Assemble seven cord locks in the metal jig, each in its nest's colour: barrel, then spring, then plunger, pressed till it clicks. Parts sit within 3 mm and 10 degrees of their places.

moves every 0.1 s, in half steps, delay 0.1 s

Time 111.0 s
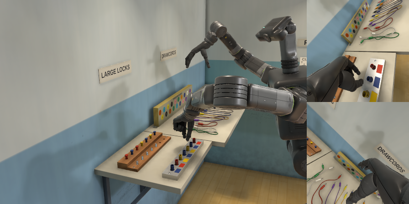C516 R557564646500600500404500529096t515488623i521606624m504606625r487607622l472604602e631562677 L527629552498600501536502407005t515468625i515439626m507457573r490460565l478460558e551554457

L389498518499500499500l501501501e473528544
L392504515e470540550
L407512515500500500500e474542546
L429520511500500500500e480536540
L459528505
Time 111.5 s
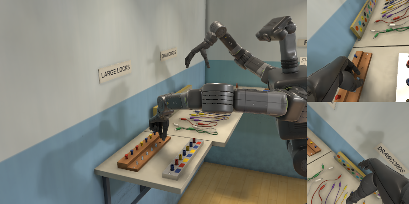C516 R557564646500600500404500529096t515488623i521606624m504606625r487607622l472604602e632561677 L500630557500600500536500407005t515468625i515439626m507457574r490460566l479461560e544562468

L484530501
L497524497
L501516499
L501508499
hold
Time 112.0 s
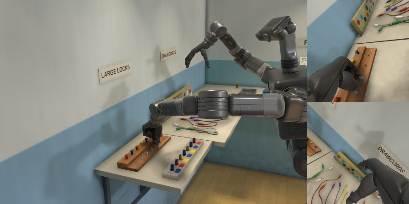C516 R557564646500600500404500529096t515488623i521606624m504606625r487607622l472604602e632561677 L495637558500600500536500407005t515468625i515439626m507457574r490460566l479461560e542567472

hold
hold
L501500499t500494500i501506500
hold
L501500499t500494500i501507500
Lt500494499i501507499
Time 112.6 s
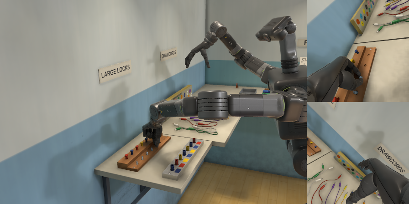C516 R557564646500600500404500529096t515488623i521606624m504606625r487607622l472604602e632562677 L495638558500600500536500407000t515464625i516442626m507457574r490460566l479461560e542568472

Lt500497499i500504499m500500499l500500499
L501496499m500500498r500500499
L501490499r500500498l500499498
L503480497m500500498
L509466495
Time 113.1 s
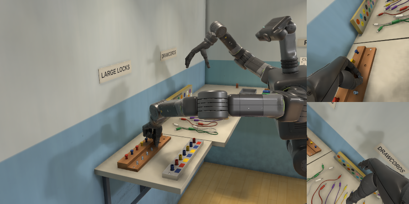C516 R557564646500600500404500529096t515488623i521606624m504606625r487607622l472604602e632562677 L495637558500600500536500407000t515464625i516444626m507457573r491460565l479461559e542567472

L520458490
L546458476503500500500e517468462
L571468462503500500500e529460440
L590480453504500502500
L598492450504500502500
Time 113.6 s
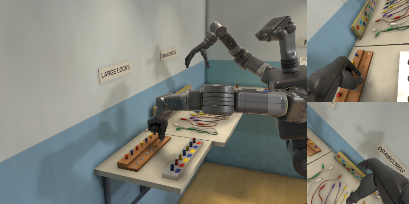C516 R557564646500600500404500529096t515488623i521606624m504606625r487607622l472604602e632562677 L503629554499600501536501407000t515464625i516444626m507457572r491460564l479460558e546560463

L601498450
L595500453503502500500e542494434
L575500463503502500500e533506448
L553502475503500500500e523522457
L529504487
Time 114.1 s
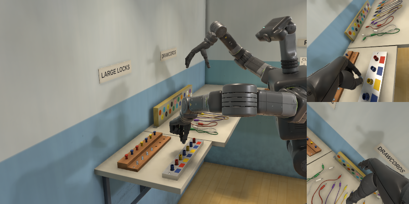C516 R557564646500600500404500529096t515488623i521606624m504606625r487607622l472604602e632562677 L526628542498600504535505407000t515464625i516444626m507457571r491460564l479460558e556558446

L512506495
L501504499
hold
L501498499
hold
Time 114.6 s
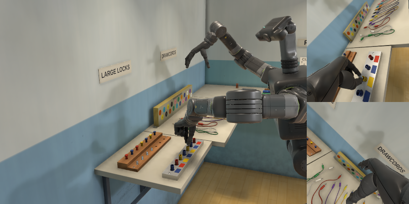C516 R557564646500600500404500529096t515488623i521606624m504606625r487607622l472604602e632562677 L529629541498600505536505407000t515464625i516444626m507457571r491460564l479460558e558560443

hold
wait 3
L501502499501500499500
L503504497503500497500
L503506497
L501506499
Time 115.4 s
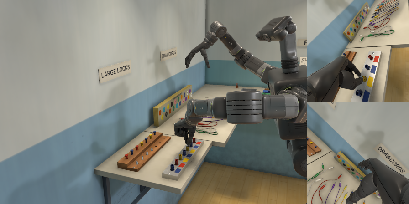C516 R557564646500600500404500529096t515488623i521606624m504606625r487607622l472604602e632562677 L530630541499600506536506407000t515464625i516444626m507457571r491460564l479460558e558561442

L501506499
L501506499
L501506499
L501506499
hold
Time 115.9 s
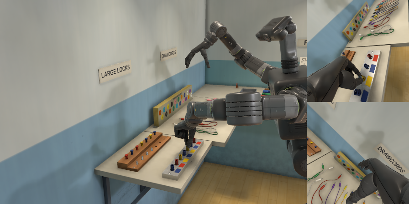C516 R557564646500600500404500529096t515488623i521606624m504606625r487607622l472604602e632562677 L530632541499600506536506407000t515464625i516444626m507457571r491460564l479460558e558562443

hold
L503498500t501498499i501502499
Lt500499500i500501500
L500496500t500501500i500499500
Lt500501500i500499500
L501498499t500502500i500498500
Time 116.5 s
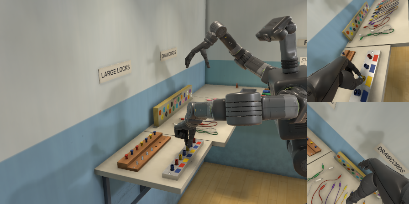C516 R557564646500600500404500529096t515488623i521606624m504606625r487607622l472604602e632562677 L530632541499600506536506407000t515465625i516443626m507457571r491460564l479460558e557562443

L501498499t500503500i500497500
L501490499t500506500i499494500
L501482499t500504500m500500502r500500501l500500501
L497480500t500501499i499497499r500500502
L489486502
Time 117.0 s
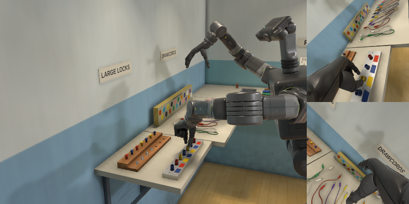C516 R557564646500600500404500529096t515488623i521606624m504606625r487607622l472604602e632562677 L530630541499600506536506407008t515470625i515438626m507457573r491460564l479460558e558562442

L463492507497500500500t500499500m500500501l500501501
L434496511e474496537
L409498516497500500500e465500551
L395498518496500501500e461510558
L387500519494500500500e461518561
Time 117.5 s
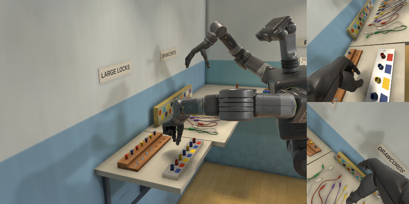C516 R557564646500600500404500529096t515488623i521606624m504606625r487607622l472604602e631562677 L514629543500600504536504407007t515469625i515438625m507456574r491460566l479461559e554561448

L392500518494500500500e462522565
L409510516e466526561
L432522511e472526553
L459530505499500501500e485528531
L482530501e492522515
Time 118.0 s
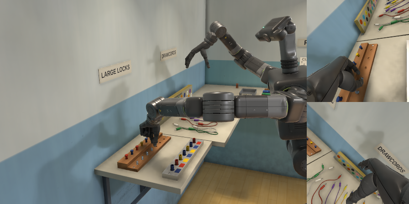C516 R557564646500600500404500529096t515488623i521606624m504606625r487607622l472604602e632562677 L491632548501600501536500407007t515469625i515438625m507456574r491460566l479461559e545567463

L499526499
L500516497
L501508499
hold
hold
